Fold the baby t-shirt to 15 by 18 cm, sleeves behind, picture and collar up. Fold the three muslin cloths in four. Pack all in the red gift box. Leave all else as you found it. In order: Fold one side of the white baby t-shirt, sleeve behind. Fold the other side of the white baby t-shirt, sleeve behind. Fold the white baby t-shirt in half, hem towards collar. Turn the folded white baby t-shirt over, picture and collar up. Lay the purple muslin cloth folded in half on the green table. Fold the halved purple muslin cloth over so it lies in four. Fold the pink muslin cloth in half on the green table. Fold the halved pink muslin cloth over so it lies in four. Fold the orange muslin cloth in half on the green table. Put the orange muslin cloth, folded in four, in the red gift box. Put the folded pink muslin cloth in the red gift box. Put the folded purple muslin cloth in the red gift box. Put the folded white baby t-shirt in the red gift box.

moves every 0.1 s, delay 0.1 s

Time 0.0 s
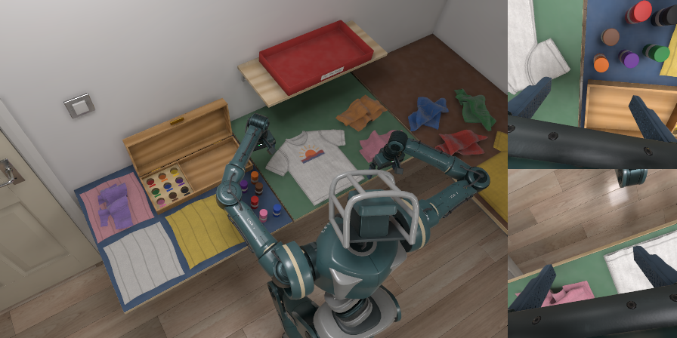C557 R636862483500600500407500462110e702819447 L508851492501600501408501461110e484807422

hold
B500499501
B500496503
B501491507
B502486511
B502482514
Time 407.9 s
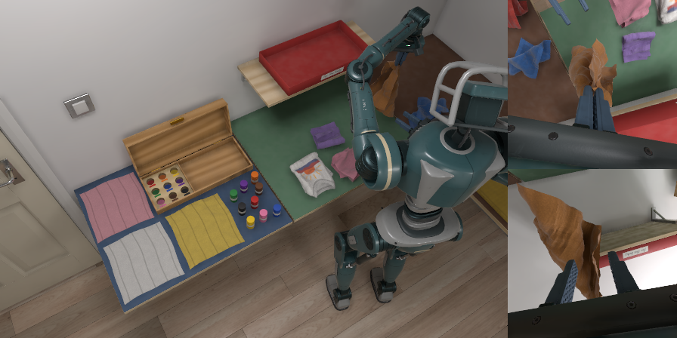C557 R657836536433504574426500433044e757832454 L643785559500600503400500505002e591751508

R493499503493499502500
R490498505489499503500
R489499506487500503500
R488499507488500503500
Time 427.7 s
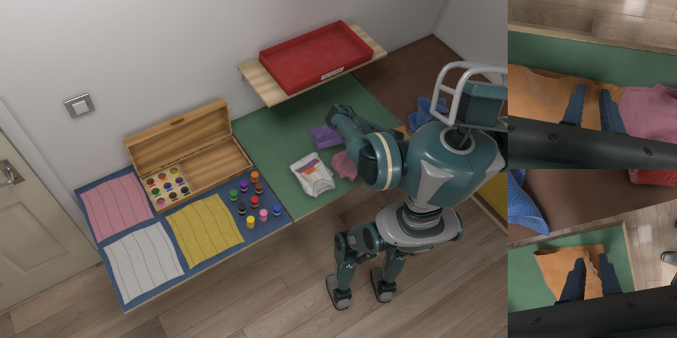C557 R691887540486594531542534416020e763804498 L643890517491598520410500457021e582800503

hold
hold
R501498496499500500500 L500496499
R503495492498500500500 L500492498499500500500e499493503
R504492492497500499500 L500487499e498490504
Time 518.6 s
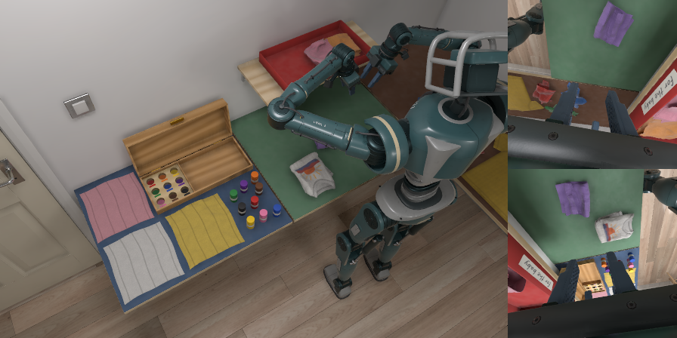C557 R611792539467593486546504411040e700762560 L593791530530593520453497588040e525754467

R504530488498503499500e505513499 L502530491499503499500
R503533490499503499500e505514498 L502533492499503499500e499511492
R503535491499502499500e505517498 L502535492499503499500
R502537492499502500500e505519497 L501537494499503500500
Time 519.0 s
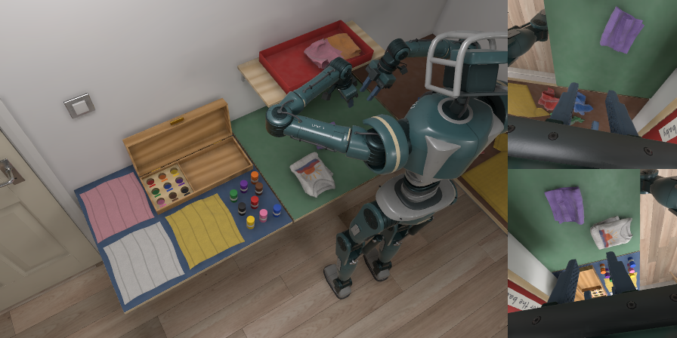C557 R612805534467593486543501410040e702768560 L594805526532593517457499590040e524759464

R501537494499503500500 L501538495499503500500
R501537495499503500500 L501537497499503500500
R500536497499502500500 L500537498500502500500
R499535499500502500500 L499536499500502500500
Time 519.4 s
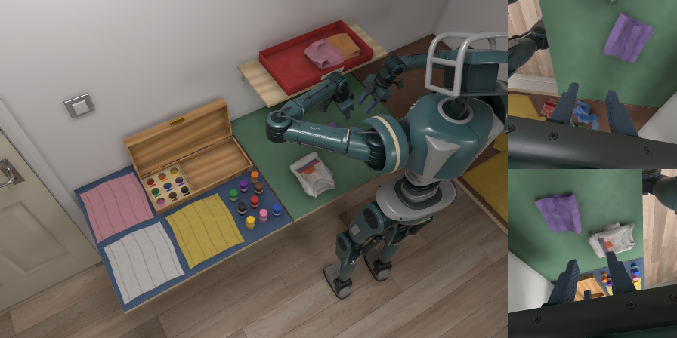C557 R613822532467593486539500408040e704777558 L594821524533593514461500592040e524766463

R498534500500503500500 L498535500500502500500
R497535500 L498534502500503500500
R497535501500502500500 L498535503
R497535502500503500500 L497535504500502500500
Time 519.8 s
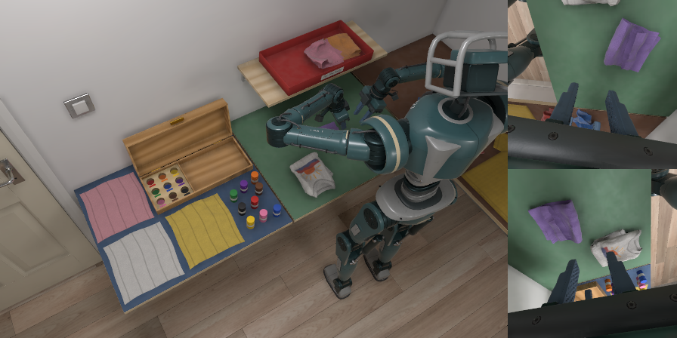C557 R612837532467593487537500407040e704785556 L593836525533593513464500593040e525772463

R496535503 L496535504500502500500e504512504
R496534504500502500500 L496534505500502500500e505511505
R496534504 L496534506501502500500e506512506
R496534505500501500500 L496534506
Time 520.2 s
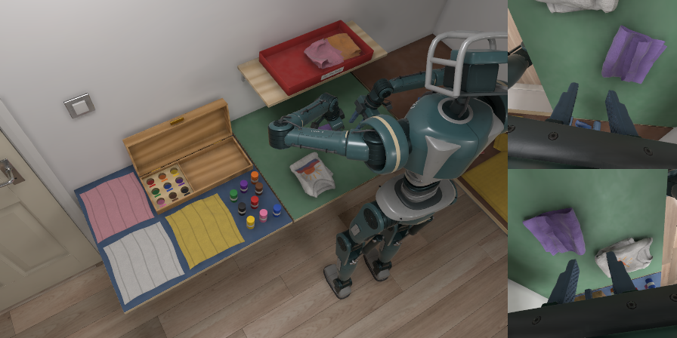C557 R610852533467593488533499406040e703792553 L592851527534593511467500594040e527778465

R496534505500501500500 L496534506
R496534507e494511494 L495534507
R494533508e492510494 L494533509
R493532510e490511492 L493532510500500500500
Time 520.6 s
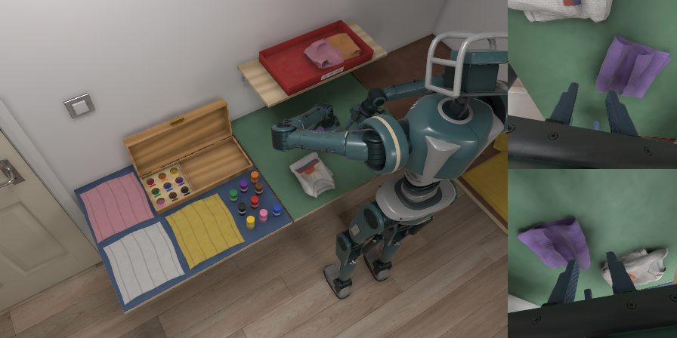C557 R608867536467593488533500405040e701798550 L590866530534593512468500595040e530785468

R493531511e489511491 L493531511
R494525510 L494525509
R496517507 L496517507
R498508504 L498508504
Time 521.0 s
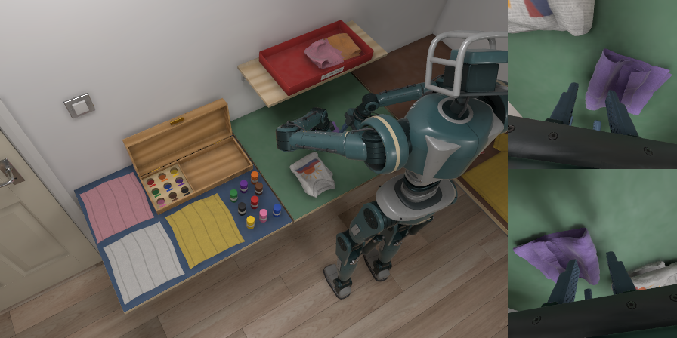C557 R606879540467593488533499405040e696802547 L587878534534593511468500595040e534790471

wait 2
R500500500
hold
R500503500 L500502500
R500505500 L500505500
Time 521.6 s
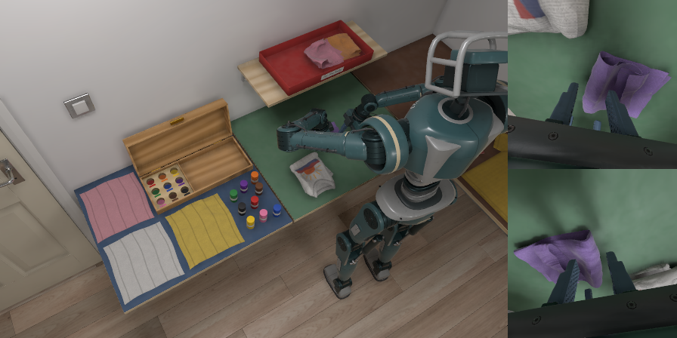C557 R605880541466593488532500405040e695803546 L587879534534593512468500595040e535792472

R499508500 L500508499
R499509500 L499510499
R499510500 L499511499
R500511500 L500511499
